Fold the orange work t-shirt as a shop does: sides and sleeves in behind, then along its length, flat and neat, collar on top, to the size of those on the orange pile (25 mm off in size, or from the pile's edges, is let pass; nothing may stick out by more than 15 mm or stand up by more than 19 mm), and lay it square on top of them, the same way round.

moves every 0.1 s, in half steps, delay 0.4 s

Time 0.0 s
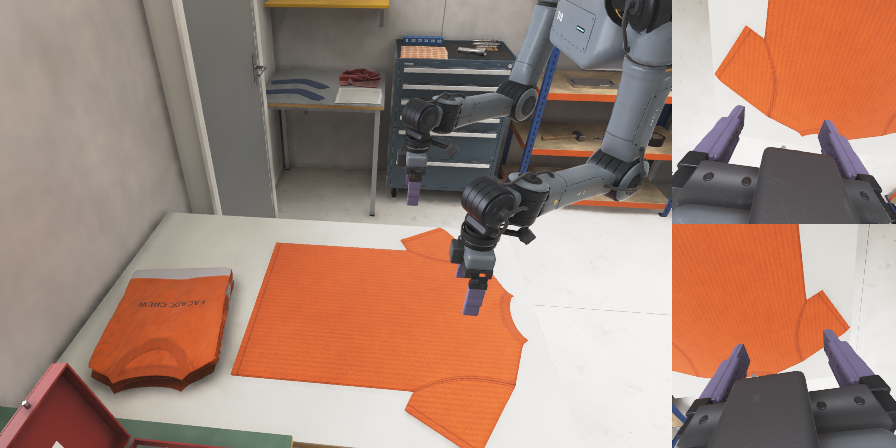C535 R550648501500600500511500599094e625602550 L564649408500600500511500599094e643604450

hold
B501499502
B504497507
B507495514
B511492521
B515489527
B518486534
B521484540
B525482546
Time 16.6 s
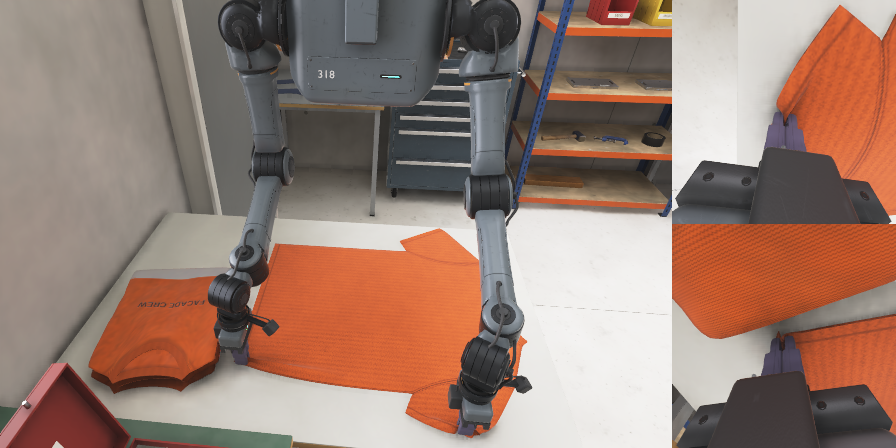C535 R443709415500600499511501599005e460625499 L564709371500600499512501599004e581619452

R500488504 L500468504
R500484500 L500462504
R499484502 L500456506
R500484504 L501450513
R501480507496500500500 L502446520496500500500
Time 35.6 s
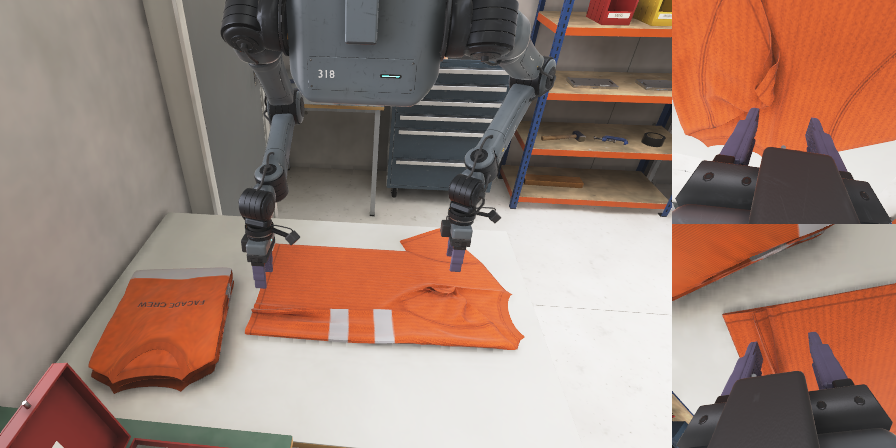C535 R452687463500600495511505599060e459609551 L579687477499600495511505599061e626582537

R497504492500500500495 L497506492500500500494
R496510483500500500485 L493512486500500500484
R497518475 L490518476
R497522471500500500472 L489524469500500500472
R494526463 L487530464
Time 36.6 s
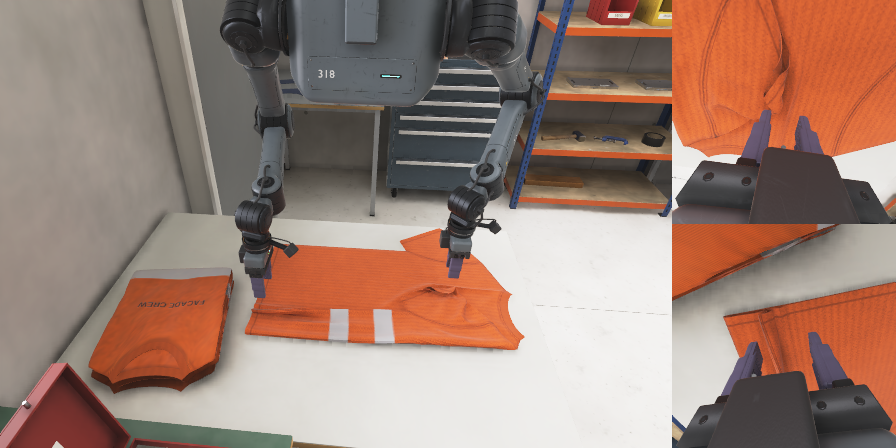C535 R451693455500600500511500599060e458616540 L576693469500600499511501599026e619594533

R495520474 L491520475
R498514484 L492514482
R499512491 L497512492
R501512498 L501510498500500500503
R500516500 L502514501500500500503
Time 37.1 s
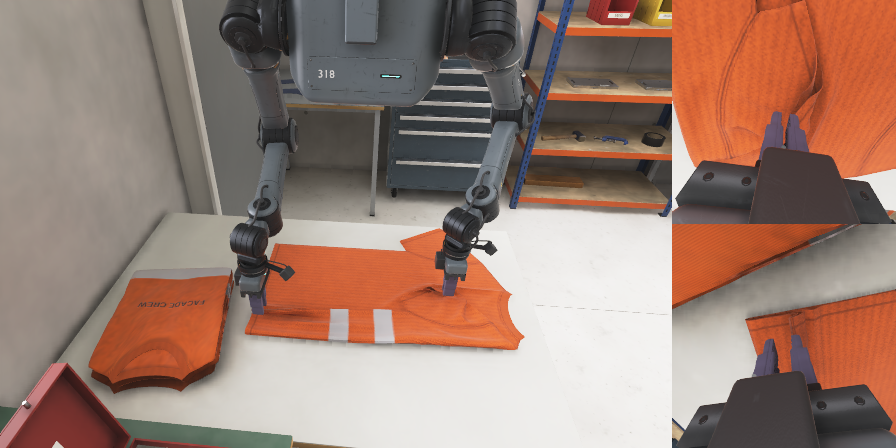C535 R450700445500600500511500599010e461620529 L573702459500600499511501599009e614603525

R499522502 L501518503500500500503
R500522500 L500518500500500500503
R500522500 L501518498500500500496
R500518500 L498516499
R500512500 L499512502
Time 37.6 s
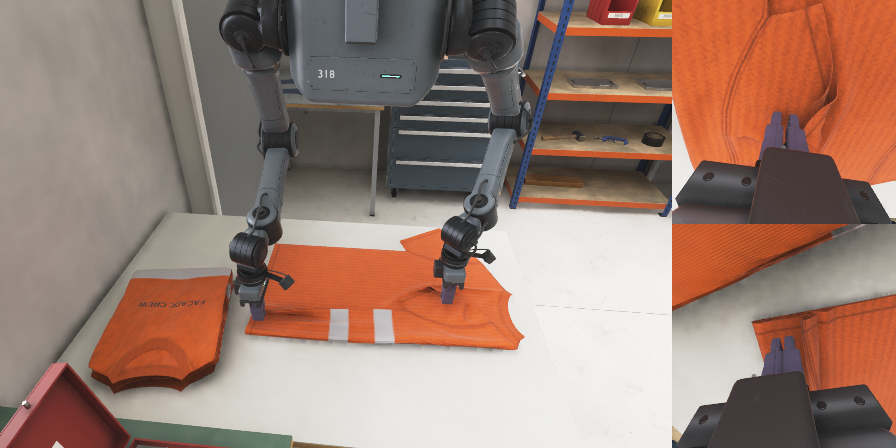C535 R450704443500600500511500599004e462621527 L572705458500600500511500599010e613605523

R500506500
L500504500500500500497
hold
L500504500500500500507
hold
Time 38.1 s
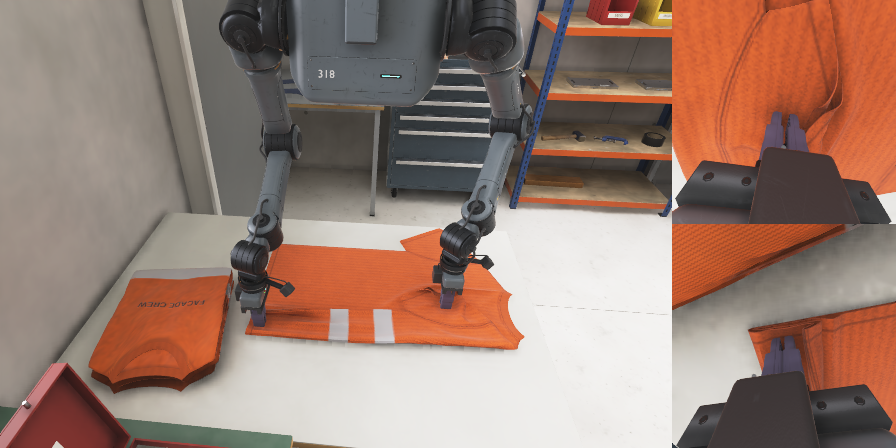C535 R450709443500600500511500599004e463621526 L572709457500600500511501599006e614606521

hold
hold
hold
hold
hold
hold
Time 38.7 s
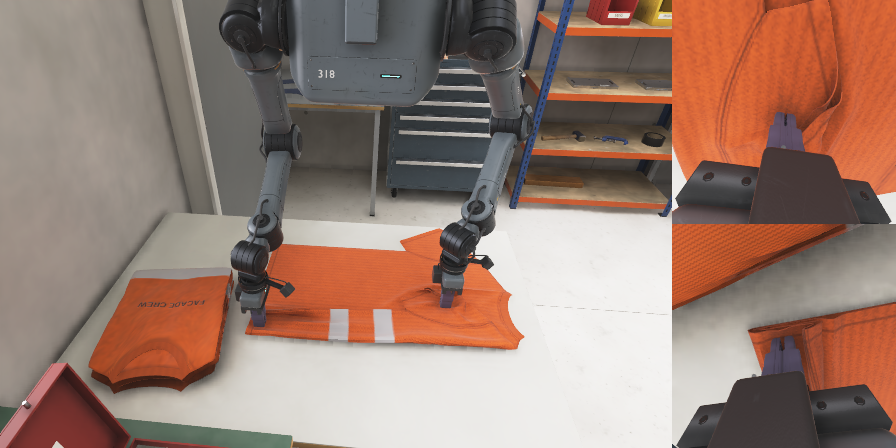C535 R450709443500600500511500599004e463621526 L572709457500600500511500599004e614606521

R500504504500500500507 L502504505500500500509
R501504507500500500514 L501504509500500500517
R500504511 L502504512
R501504513500500500521 L503504514502500501525
R501504513 L502504516
R501504513502500501511 L503504514500500500511
R501504513 L503504514
R502504512500500500508 L503504514501500498509
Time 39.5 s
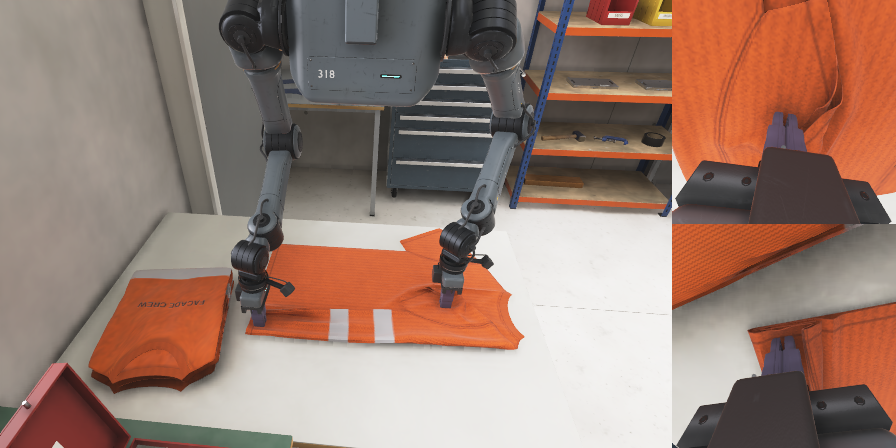C535 R450709444500600500511500599013e464621527 L572709458500600499511501599019e614605522

R502504512 L503504514
R502504512500500500508 L503504514502500501509
R501504513 L503504514
R501504513502500501508 L502504516500500500509
R501504513 L502504516
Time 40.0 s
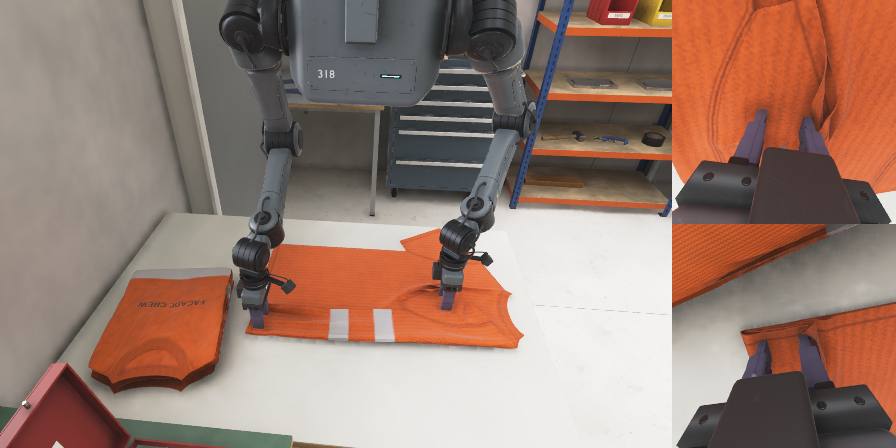C535 R450709446500600499511501599038e464620529 L572709461500600499511501599044e616604523

R500504511500500500508 L501504513500500500509
R502504512 L501504513
R501504513500500500507 L503504514501500498509
R501504513 L503506514e497498507
R501504513502500501508 L502506516500500500509e498496510
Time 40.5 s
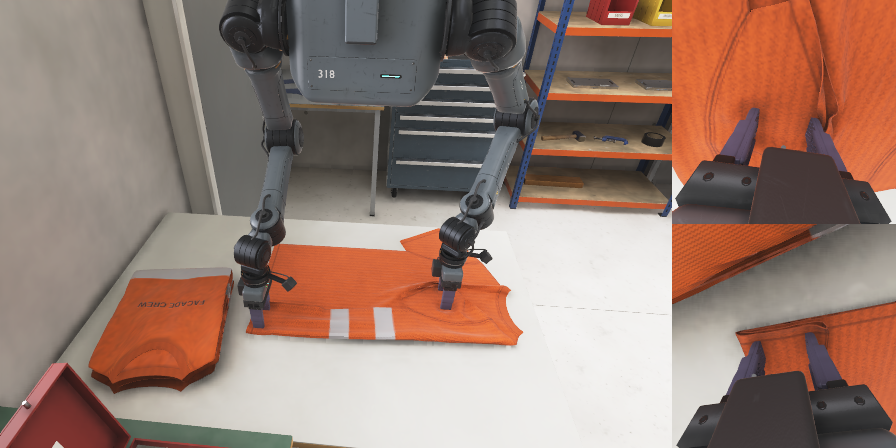C535 R450709448500600500511500599058e464619531 L573709464499600499511501599067e617602524

R501504513 L502504516e504494506
R501504513500500500508 L505504515500500500510e506494500
R501504513 L503506514
R499504513 L503506514
L502504512
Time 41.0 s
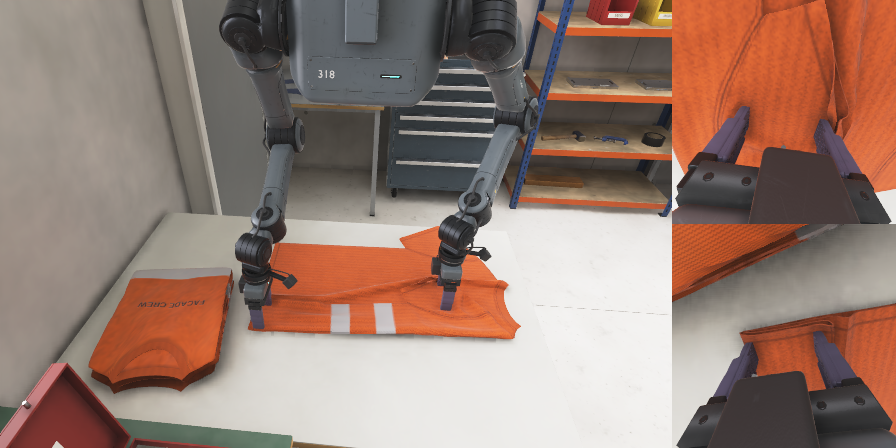C535 R450709450499600500511501599073e464619532 L573709466500600499511501599085e617601525

R500504506
hold
hold
hold
hold
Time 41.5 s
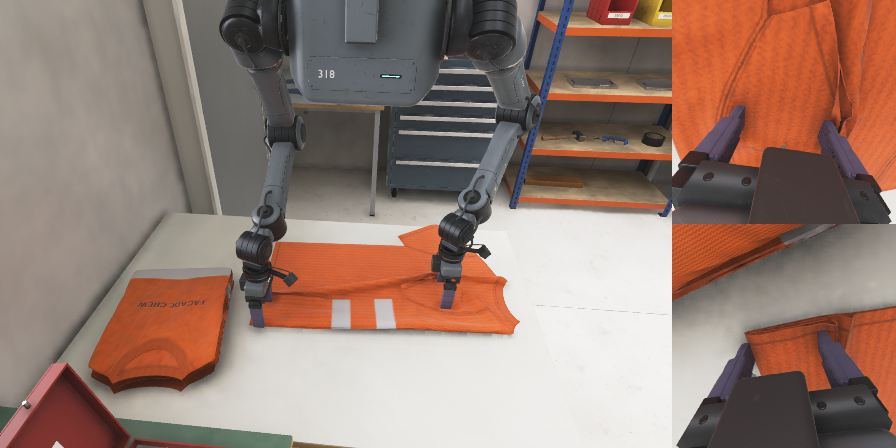C535 R451709452500600500512500599080e465618534 L573709468500600499511501599094e618600526

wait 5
L500506504
L502506501
R499504502 L501506498
R499504497 L500506494
R498504495 L498506488
R499504491500498500497 L499506482
R498504488500498500509 L498506480
R497504486 L498506478
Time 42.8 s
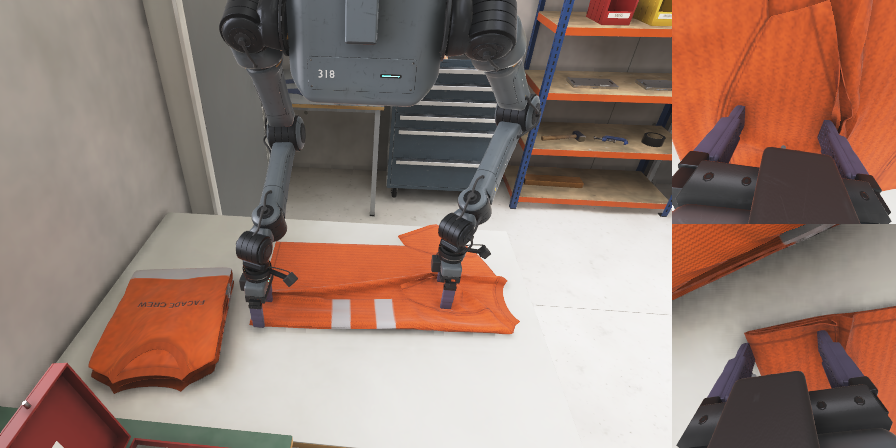C535 R451709452500600500512500599081e465618533 L573709468500600500511500599094e618601525

R498502484 L499506476
R498502484 L497506475
R498504484 L498504473
R496504483 L498506473
R496502483 L497506475
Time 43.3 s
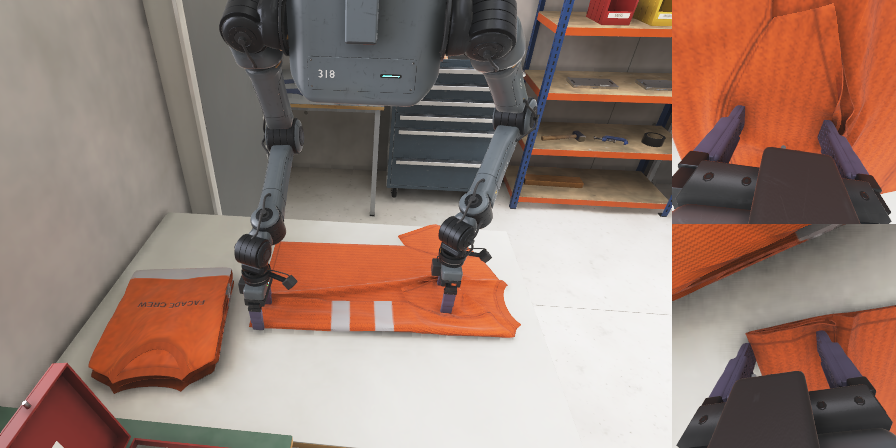C535 R450709449500600501511499599080e464620530 L572709463500600500511500599094e616603524

R497502486 L499504476
R497504486 L499504476
R499504487 L498506478
R499502487 L498506480
R498502488 L499504482
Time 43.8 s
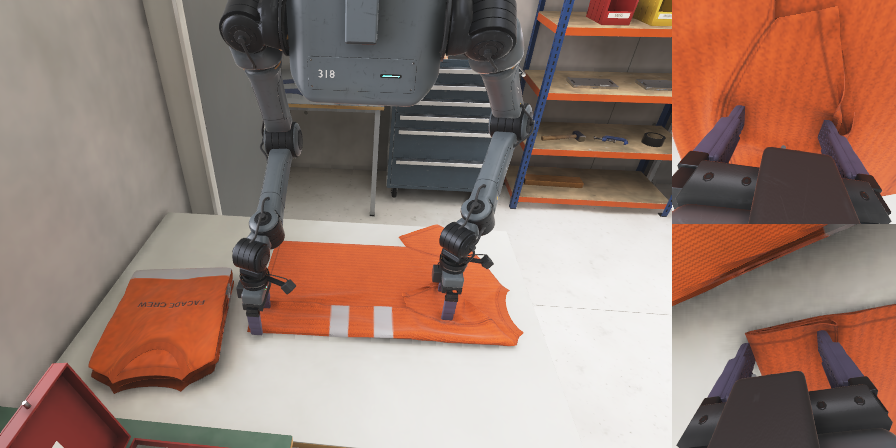C535 R450709445500600501511499599080e463621527 L572709457500600500511500599094e613606521

R498504490 L500504485
R499504491 L500506485
R499502493 L499506487
hold
hold
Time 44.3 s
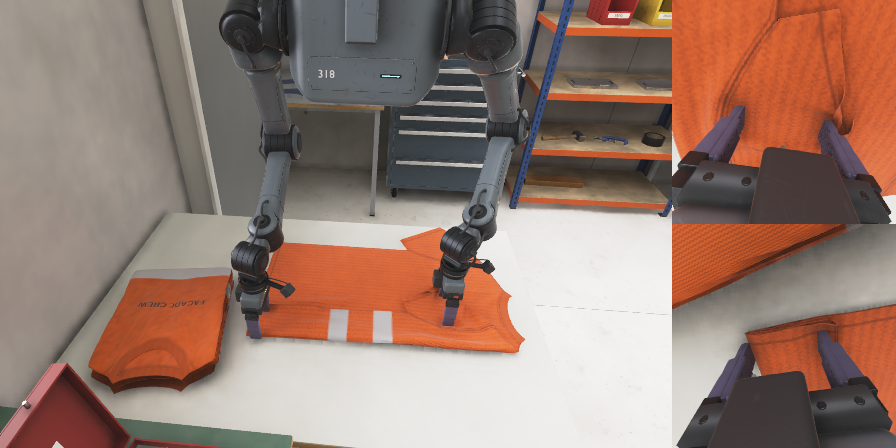C535 R450709443500600501511499599080e463622525 L571709453500600500511500599094e611609519

hold
R499492497 L501494498
R501482498 L501484498
R500476500 L500478500500500500500
R501476503 L501474503
R501476507 L504474512
